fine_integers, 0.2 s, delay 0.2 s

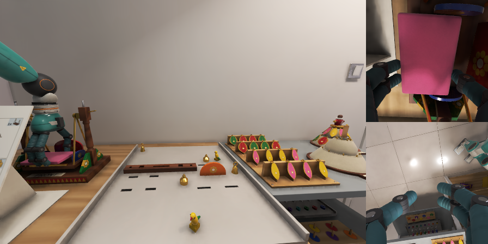R 363 -407 328, 1 1 -100, -65 76 0, 29, tips 0 -24 145, 12 23 146, -12 23 147. L 131 660 87, 0 0 -100, 65 76 0, 71, tips 0 44 145, 12 -45 147, -12 -45 147. Base. Head 46 11. Camera 173 67 285, 68 70 -20, 72 -70 0
36251,-40709,32773,-10792,29336,114,2936,0,-2366,14530,1152,2269,14634,-1152,2291,14673,13111,65959,8731,-10837,-29484,-71,7146,0,4382,14545,1152,-4472,14665,-1151,-4476,14671,0,0,0,7985,2002

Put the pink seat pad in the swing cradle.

36251,-40687,32742,-10792,29339,112,2979,0,-2386,14564,1151,2302,14643,-1152,2325,14682,13347,65876,7400,-10803,-29404,241,5663,0,3517,14493,1152,-3738,14649,-1151,-3739,14655,7,-2,0,7956,2002
